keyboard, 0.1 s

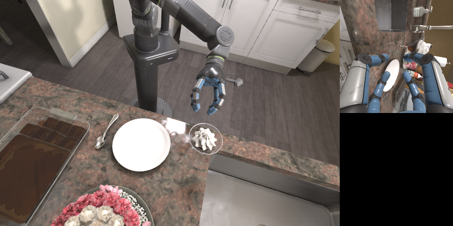R 153 464 337, -21 47 -86, -76 -63 -15, 51, tips 0 -34 147, 34 0 146, 0 33 147, -33 0 147. Camera 1493, 7 83 56, 100 -8 0

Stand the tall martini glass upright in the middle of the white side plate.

> a1 f2 s4 k1
